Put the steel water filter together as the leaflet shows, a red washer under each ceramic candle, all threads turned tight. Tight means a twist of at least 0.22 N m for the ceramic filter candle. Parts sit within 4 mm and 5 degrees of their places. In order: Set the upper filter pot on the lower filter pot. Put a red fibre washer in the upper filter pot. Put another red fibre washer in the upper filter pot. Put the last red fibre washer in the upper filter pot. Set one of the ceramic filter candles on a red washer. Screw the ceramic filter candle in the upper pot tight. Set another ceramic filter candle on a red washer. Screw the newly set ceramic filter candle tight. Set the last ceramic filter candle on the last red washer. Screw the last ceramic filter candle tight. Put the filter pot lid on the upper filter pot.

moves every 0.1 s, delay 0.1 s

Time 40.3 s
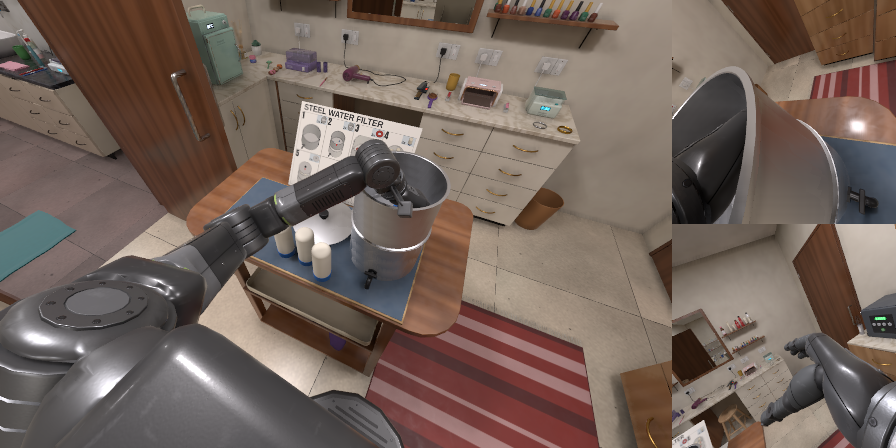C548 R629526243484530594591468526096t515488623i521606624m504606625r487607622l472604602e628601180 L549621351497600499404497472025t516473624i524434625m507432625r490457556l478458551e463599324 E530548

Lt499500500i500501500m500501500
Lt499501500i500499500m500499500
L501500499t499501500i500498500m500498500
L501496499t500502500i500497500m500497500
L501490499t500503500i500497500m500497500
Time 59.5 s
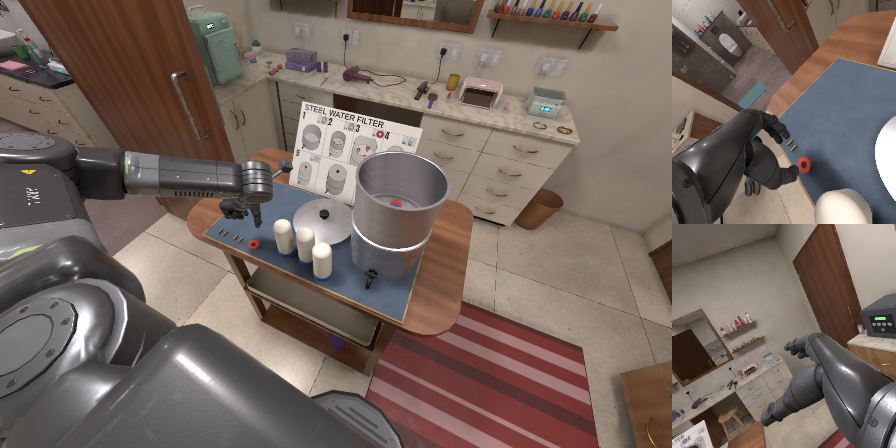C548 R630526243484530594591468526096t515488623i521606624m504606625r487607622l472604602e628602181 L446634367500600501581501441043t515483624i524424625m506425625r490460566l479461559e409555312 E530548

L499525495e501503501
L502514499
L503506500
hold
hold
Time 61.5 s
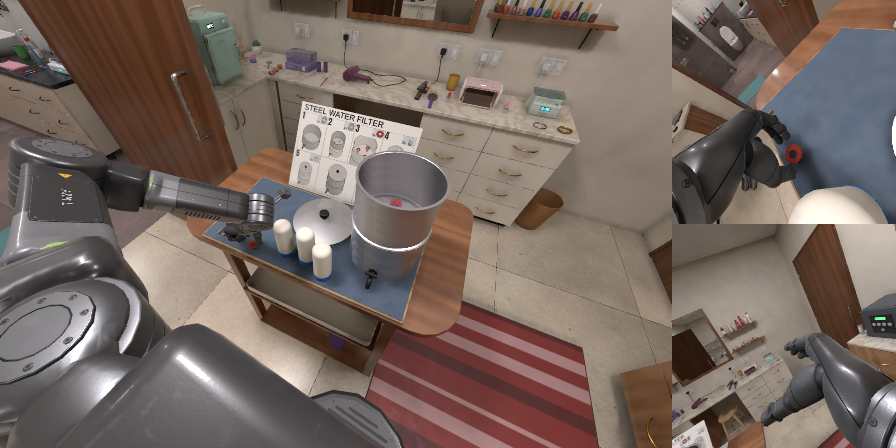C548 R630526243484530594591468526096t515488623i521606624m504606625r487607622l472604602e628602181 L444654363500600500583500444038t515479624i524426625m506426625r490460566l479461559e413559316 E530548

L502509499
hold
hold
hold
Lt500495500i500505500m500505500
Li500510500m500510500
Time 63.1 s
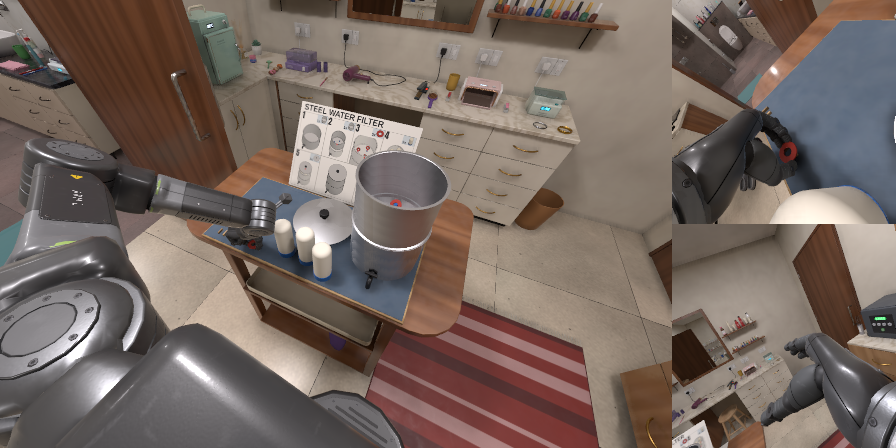C548 R630526243484530594591468526096t515488623i521606624m504606625r487607622l472604602e628602181 L444657363500600500583500444027t515475624i524433625m506434625r490460562l479461556e414560317 E530548

Lr500500497l500500498
Lt501492499l500500498
L502499499i500505499r500499497l500499498
L502496499t500491498
L502488500499501501500m500504499l500499499
L503478500499503501500i499506499r499499499l500499499
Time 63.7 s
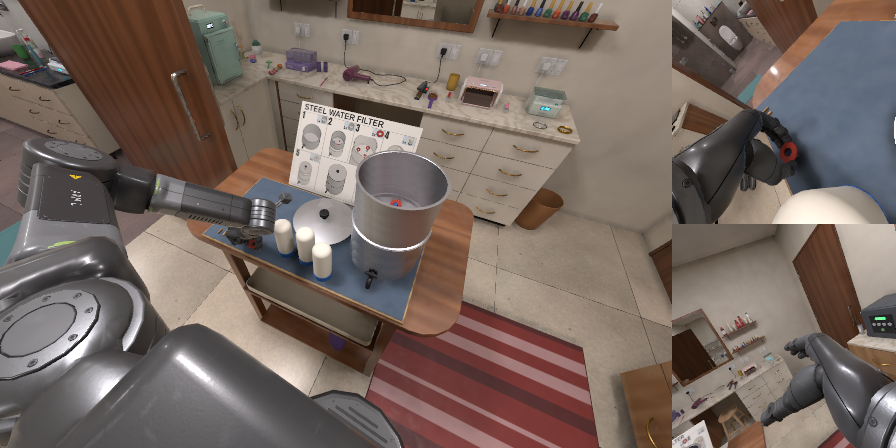C548 R630526243484530594591468526096t515488623i521606624m504606625r487607622l472604602e628602181 L444656363500600500583500444026t515475624i524434625m506434625r490459558l479460552e414560317 E530548

L507466501499508502500t501491498
L512457503498513504500r500499499l500499499
L518452506499516506500t502490498r500499499
L522450507500517507500t502489497i499506498m500505498
L526450507502518508500r500499499l500499500
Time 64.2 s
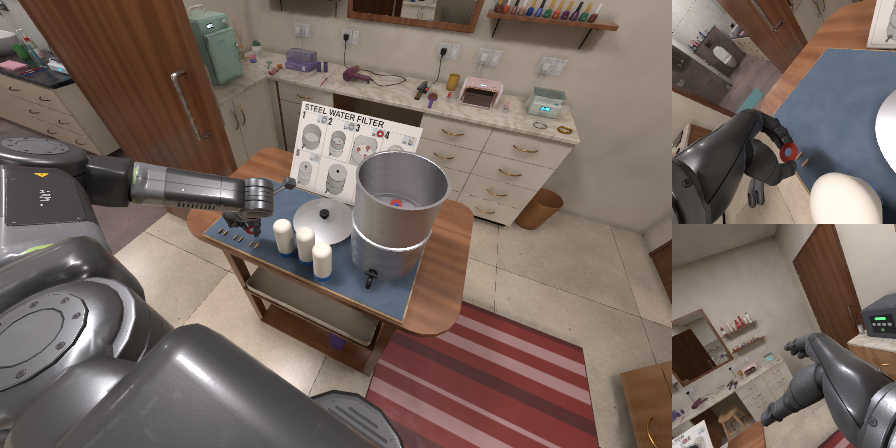C548 R630526243484529594591468526096t515488623i521606624m504606625r487607622l472604602e628602181 L446641364496600499575502433026t515475624i524434626m506435625r490458557l478459551e409556313 E530548

L530451507503517508500e497491498
L533453507504516508500m500504499e499491500
L534454506504515507500e502491500
L537456505504515506500e502489501
L538457505503513505500e504490503
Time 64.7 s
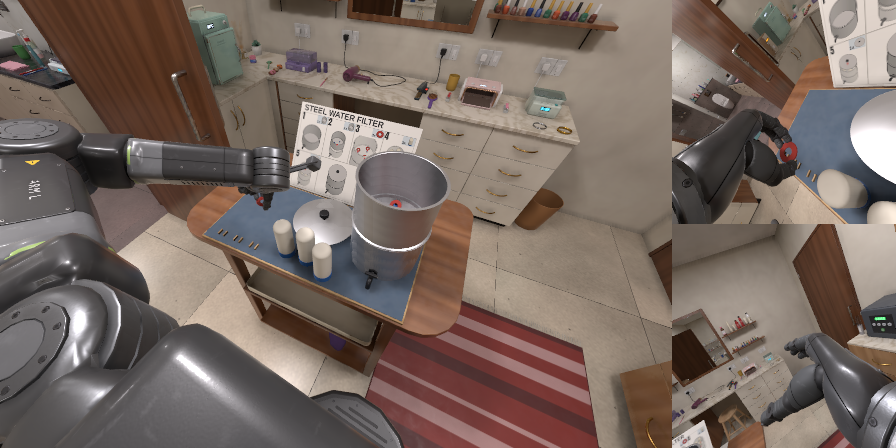C548 R630526243484530594591468526096t515488623i521606624m504606625r487607622l472604602e628602181 L460614368483598507549515414025t515475624i524434625m506435625r490457556l478458551e413551317 E530548

L541459504501512504500e505490504
L543462503498511502500e509489505
L546463502497510501500e512486506
L547466501495509500500e514486506
L549470498493507499500
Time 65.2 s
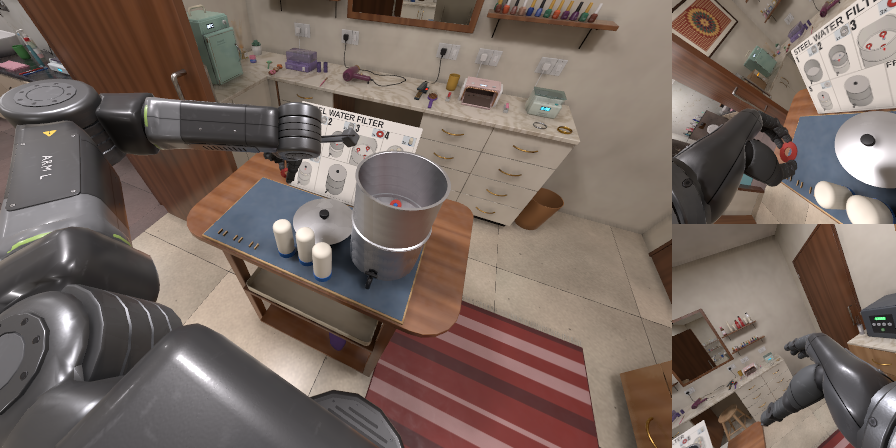C548 R630526243484530594591468526096t515488623i521606624m504606625r487607622l472604602e628602181 L477595371479597512531519407025t515475624i524434625m506435625r490457556l478458551e425543325 E530548

L551474496490506499500
L553479494489505499500
L555484492489505499500
L555491488490504499500e527494506
L555498485491502499500e526497505
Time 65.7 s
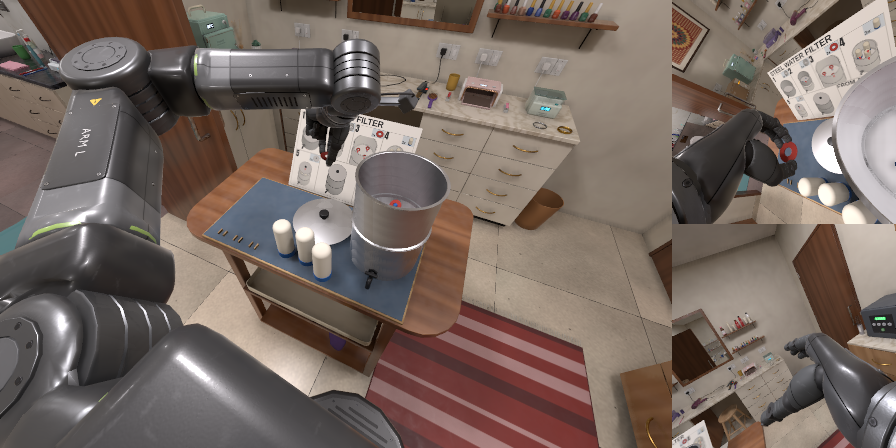C548 R630526243484530594591468526096t515488623i521606624m504606625r487607622l472604602e628602181 L504581369481598499519502402025t515475624i524434625m506435625r490457556l478458551e445534332 E530548

L552503483492501499500e524500504
L545508483494501499500e517504503
L536509485496501499500
L525508489
L515504492
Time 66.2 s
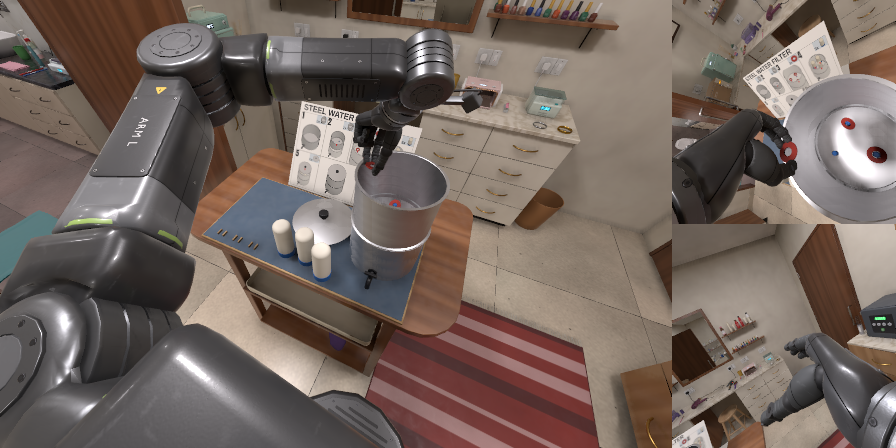C548 R629526243484530594591468526096t515488623i521606624m504606625r487607622l472604602e628602181 L527582361482598487516490402025t515475624i524434625m506435625r490457556l478458551e466532334 E530548

L507502496
hold
hold
hold
hold
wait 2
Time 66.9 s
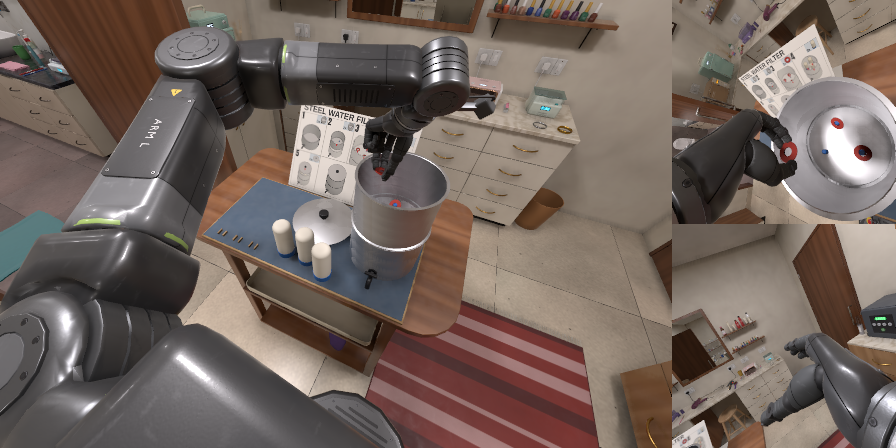C548 R629526243484530594591468526096t515488623i521606624m504606625r487607622l472604602e628601181 L530583359483598487516490402025t515475624i524434625m506435625r490457556l478458551e470533335 E530548

L501500499
hold
L501500500
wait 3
L501514500
L500528501
L500543500
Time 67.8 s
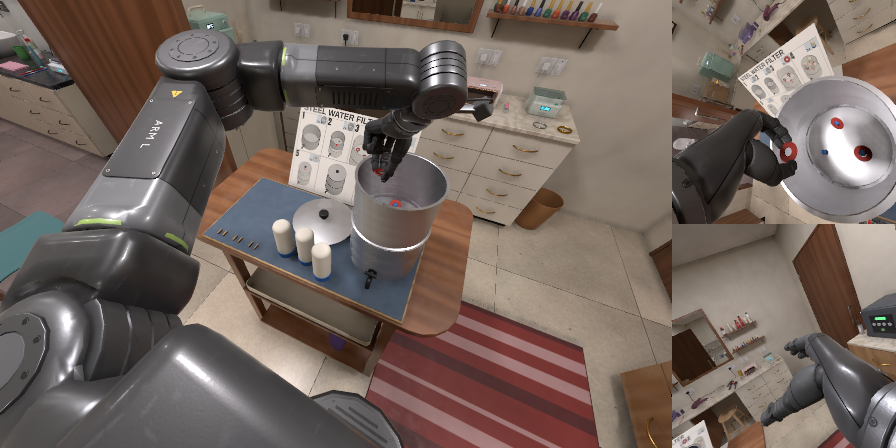C548 R629526243484530594591468526096t515488623i521606624m504606625r487607622l472604602e628602181 L530584359483598487516490402025t515475624i524434625m506435625r490457556l478458551e469533335 E530548

L501548501e478524505
L501553499e480524504
L502552499
L502546499
L501535500
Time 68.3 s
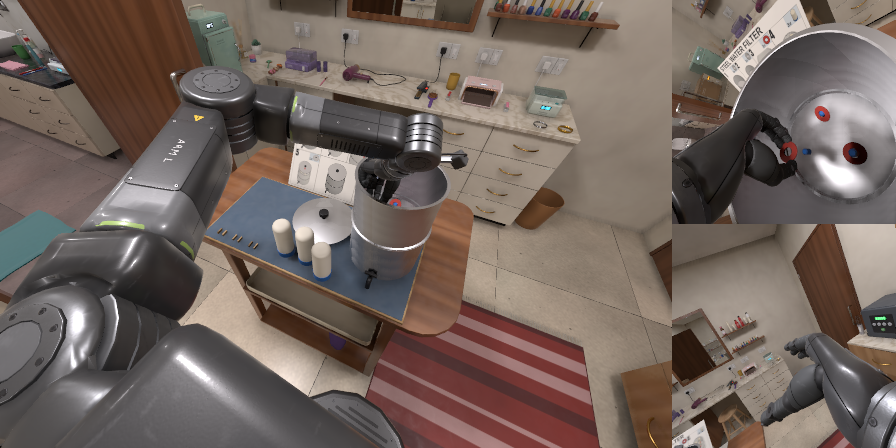C548 R629526243484530594591468526096t515488623i521606624m504606625r487607622l472604602e628601180 L530607359483598487516490402025t515475624i524434625m506435625r490457556l478458551e470544337 E530548

L501524500
L501518499
L502512499
L501510499
L501506499t500490498i499507498m500505498
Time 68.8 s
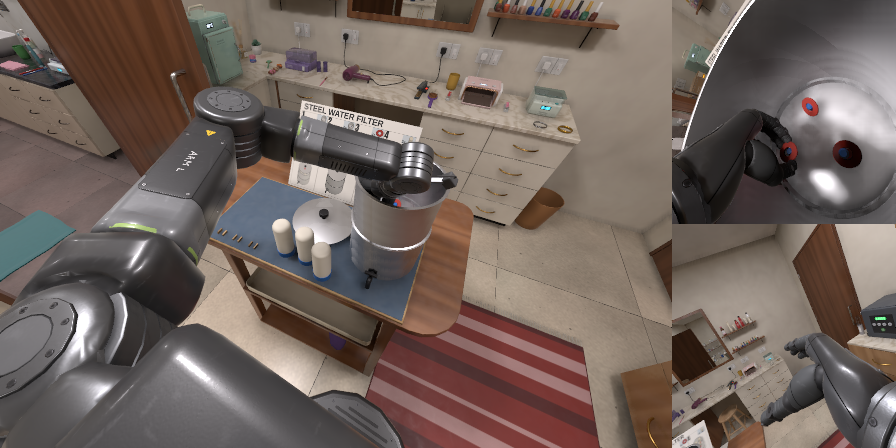C548 R629525243484530594591468526096t515488623i521606624m504606625r487607622l472604602e628601180 L530619359483598487516490402025t515475624i524434625m506435625r490457556l478458551e471551337 E530548

hold
hold
hold
L501500500t501495499i499503499m500502499
Lt501500500i500499500m500500501
L501499499t500501500m500499500
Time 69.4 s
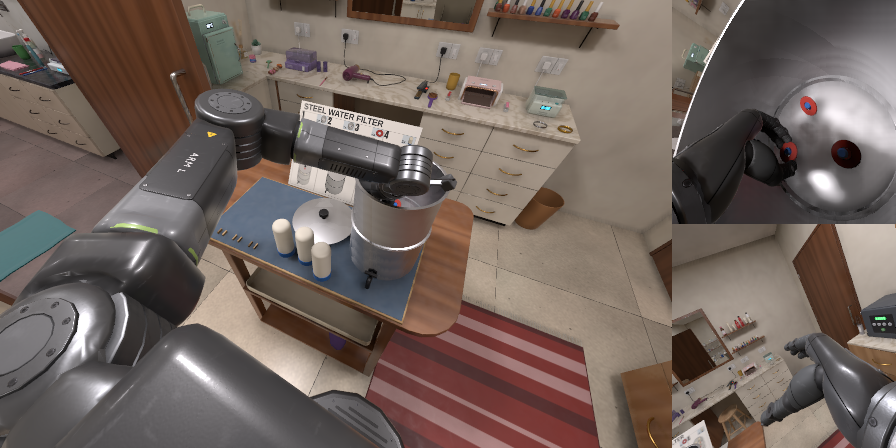C548 R629525243484530594591468526096t515488623i521606624m504606625r487607622l472604602e628601180 L530621359483598487516490402025t515475624i524434625m506435625r490457556l478458551e471551337 E530548

L502498499t500501500i500498500m500498500
L502495499t500502500i500498500m500498499
L502492500t500503500i500497500m500497500
L501483500t500506500i500493500m500492500r500500503l501502502e478488500
L501473500t500504500r500501504l500501503
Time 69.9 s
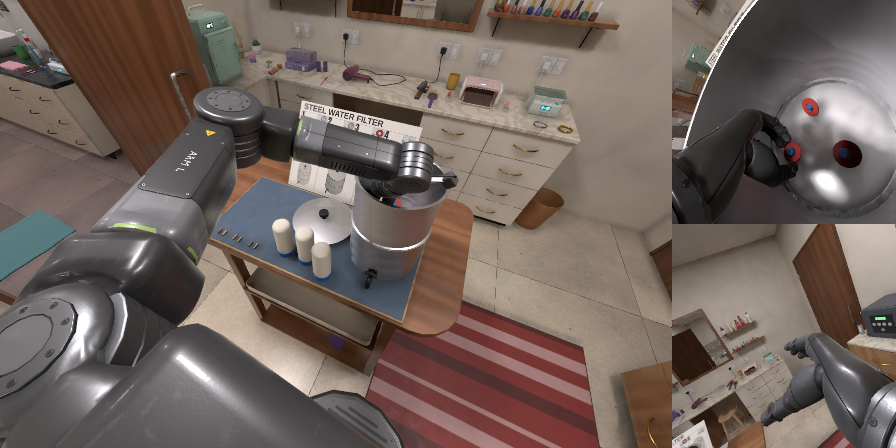C548 R629525243484530594591468526096t515488623i521606624m504606625r487607622l472604602e628601180 L530619359483598487516490402030t515477624i524431625m506432625r490457556l478458551e470550337 E530548

L501460499m500494500r500502507l501502506
L502451499l500501504
L502445499r499499503
L502446500500501500500r500500502l500500502e475475496
L499453499500506499500r500500502
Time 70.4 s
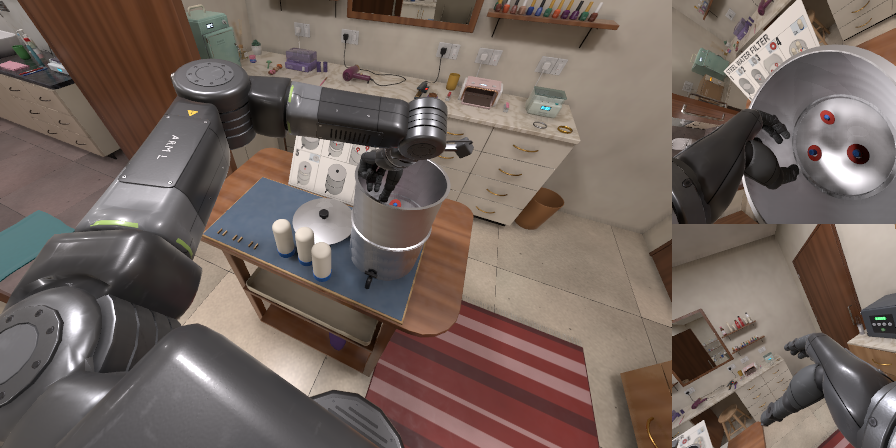C548 R629526243484530594591468526096t515488623i521606624m504606625r487607622l472604602e628601180 L530598359483598487516490402042t515482624i524425625m507424625r490459563l478460557e469540336 E530548

L496462499500512499500r500501503
L490472497501516498500l500500501
L484477497502518497500
L479482495502518496500
L476486493502519496500l501501501
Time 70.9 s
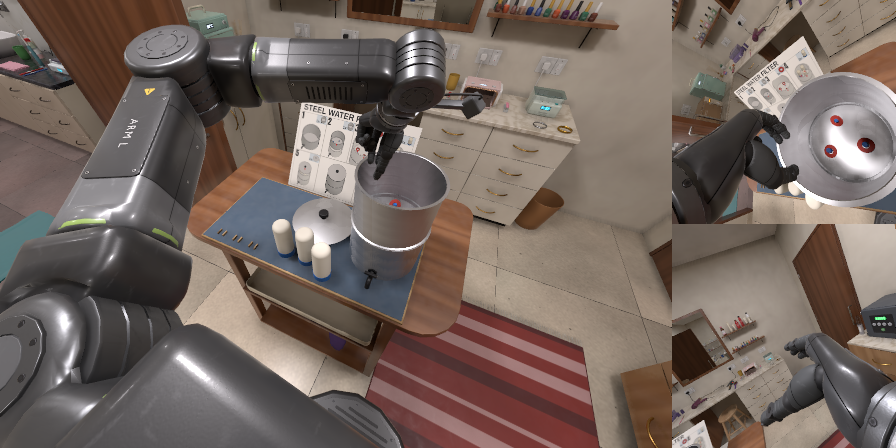C548 R629526243484530594591468526096t515488623i521606624m504606625r487607622l472604602e628601180 L525580359484598492496491400042t515482624i524425625m507424625r490459566l478460559e459532334 E530548

L474491490502519496500
L473496489503519496500
L473503487503518496500
L473510486502518496500
L475519485501519496500
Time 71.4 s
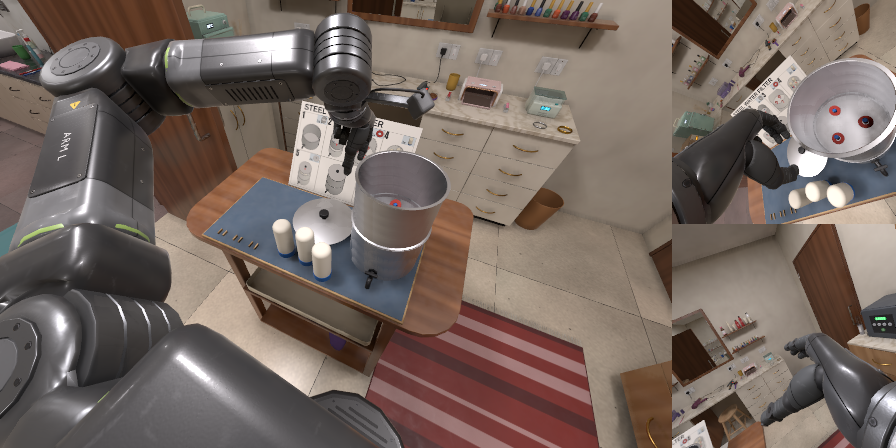C548 R629526243484530594591468526096t515488623i521606624m504606625r487607622l472604602e628601181 L514576355489599501467497406042t515482624i524425625m507424625r490459566l479461560e436535329 E530548

L478526484500519496500
L482531484500519496500
L486536484499519497500
L490541485497519499500
L493545486496519500500
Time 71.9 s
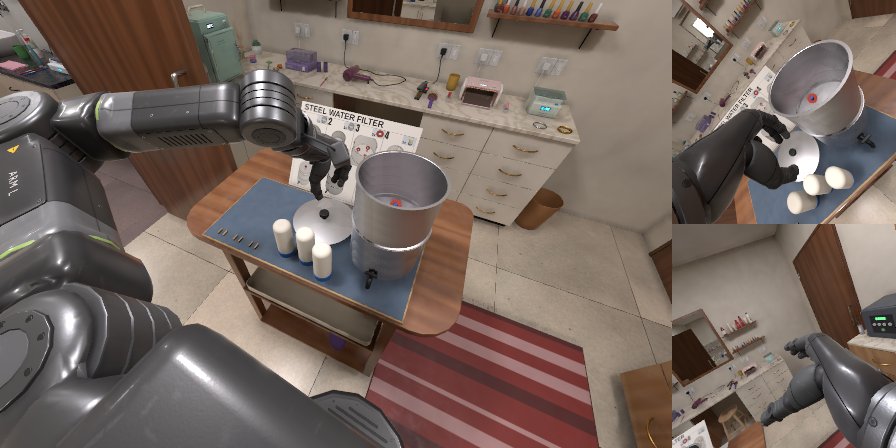C548 R630526243484529594591468526096t515488623i521606624m504606625r487607622l472604602e628601181 L501588347498600505435503424042t515482624i524425625m507424625r490459566l479461560e414547317 E530548

L495549488496519500500
L497551488497519500500
L500550491497517500500
L502544493498514500500
L503535496498510500500
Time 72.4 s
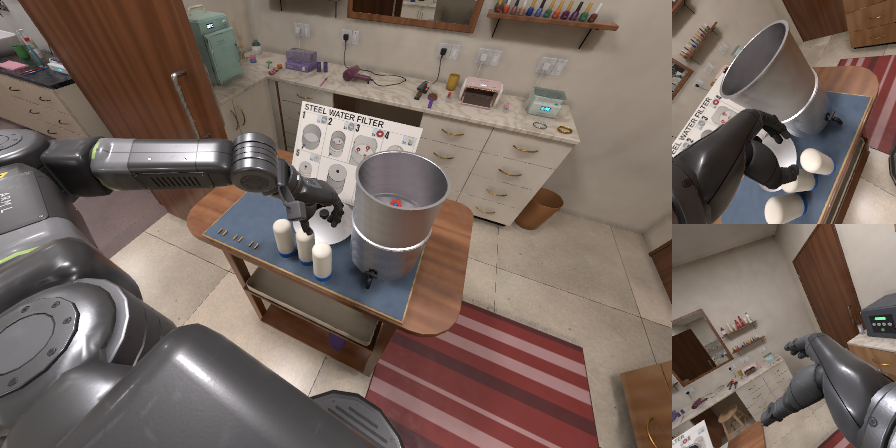C548 R630526243484529594591468526096t515488623i521606624m504606625r487607622l472604602e628602181 L498611341499600501415500448042t515482624i524425625m507424625r490459566l479461560e407554311 E530548

L503525497499506500500e490501490
L503513498e489498489
L503506498
hold
hold
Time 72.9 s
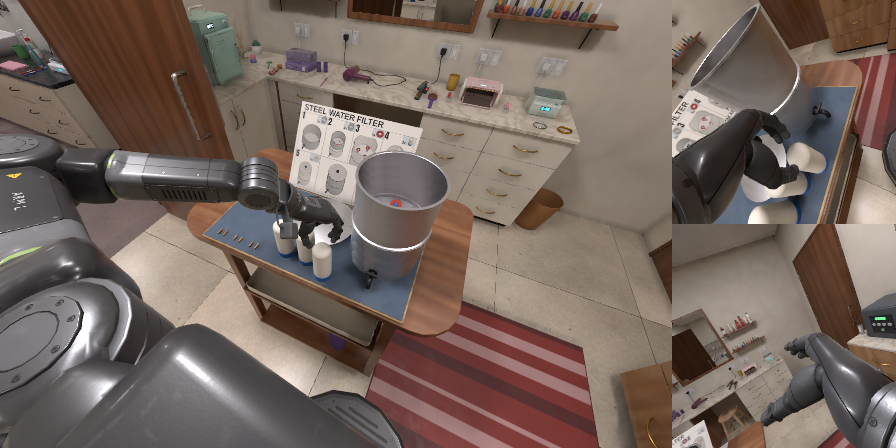C548 R630526243484530594591468526096t515488623i521606624m504606625r487607622l472604602e628602181 L498622341500600500410500456042t515482624i524425625m507424625r490459566l479461560e407555311 E530548

hold
hold
hold
L504503497
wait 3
L504507498t500506500i500494500m500494500
L504512498t500509500i500491500m500492500
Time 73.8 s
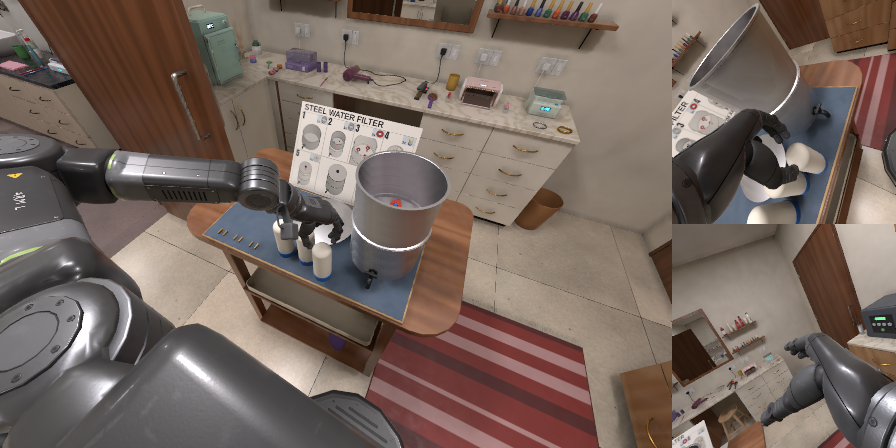C548 R630526243484529594591468526096t515488623i521606624m504606625r487607622l472604602e628602181 L498622340500600500410500456043t515482624i524424625m507424625r490459566l479461560e407555311 E530548

L504515498
L503515498m500496500
L503515497
L503516497
L504518498
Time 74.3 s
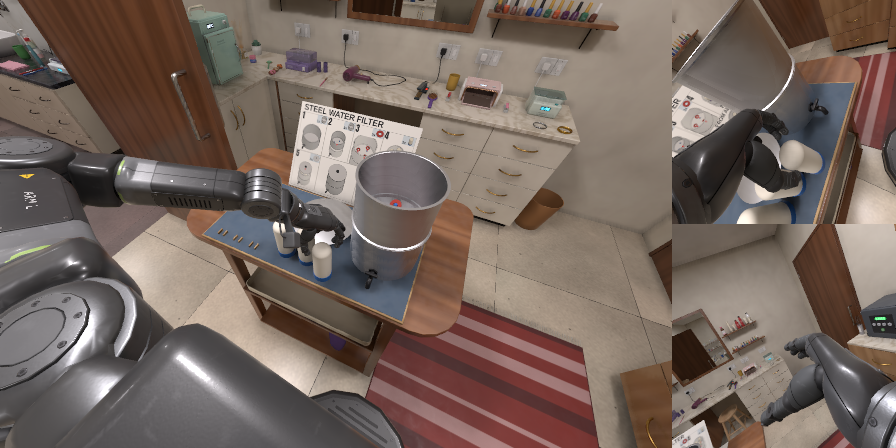C548 R630526243484530594591468526096t515488623i521606624m504606625r487607622l472604602e628602181 L498628340500600500410500456060t515491624i524416625m507416625r490459566l479461560e408556312 E530548

L503519498
L503514497
hold
hold
hold
hold
